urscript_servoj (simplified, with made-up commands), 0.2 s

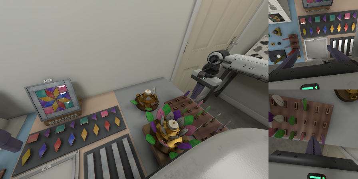R joints 68 96 -72 97 -88 86 -86, 339 -565 58, 0 0 -100, 100 -5 0, 2. L joints 120 64 -93 120 -66 103 -121, 350 270 219, 0 0 -100, 0 -100 0, 128. Torso joints 308. Base. Camera 145 -38 478, 67 -33 -66, -44 -90 0
right: servoj([1.1922, 1.6765, -1.2544, 1.6902, -1.5367, 1.5084, -1.5069])
right: rq_move(251)
left: servoj([2.0893, 1.1093, -1.6263, 2.1019, -1.1580, 1.8012, -2.1058])
left: rq_move(0)
set_torso([0.308])
set_base([0.000, 0.000, 0.0000])

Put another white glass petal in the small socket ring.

right: servoj([1.2112, 1.6751, -1.2162, 1.6993, -1.5324, 1.5643, -1.4734])
right: rq_move(255)
set_base([0.000, 0.000, 0.0002])
